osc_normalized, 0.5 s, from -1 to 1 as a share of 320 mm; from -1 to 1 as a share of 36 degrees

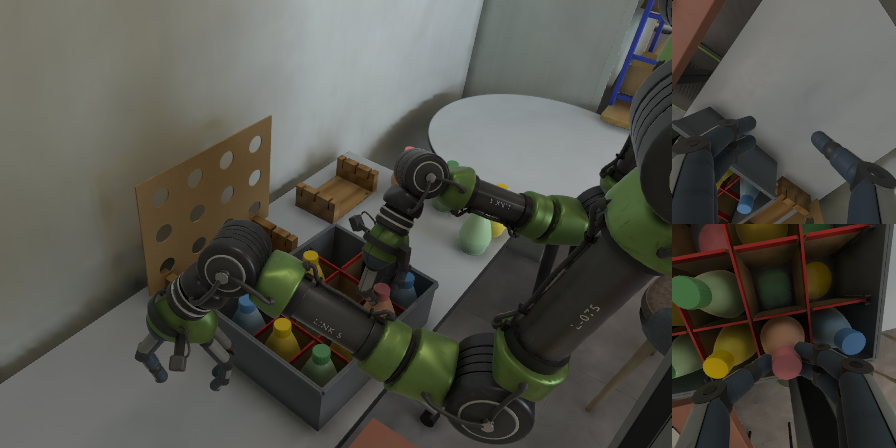R 406 5 148, -2 -6 -100, -28 -96 6, 21, tips 0 -19 145, 12 19 146, -12 18 146. L 558 339 186, 0 0 -100, 87 49 0, 60, tips 0 39 146, 12 -38 147, -12 -38 146. Base. Camera 170 751 898, 32 -72 -62, -88 -47 8

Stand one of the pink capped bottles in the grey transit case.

[-0.001, 0.001, -0.042, 0.000, 0.000, 0.000, 0.68, 0.000, -0.039, 0.013, 0.000, 0.034, 0.009, 0.000, 0.032, 0.011, 0.000, 0.000, 0.000, 0.000, 0.000, 0.000, 0.05, 0.000, 0.000, 0.000, 0.000, 0.000, 0.000, 0.000, 0.000, 0.000, 0.000, 0.000, 0.000]
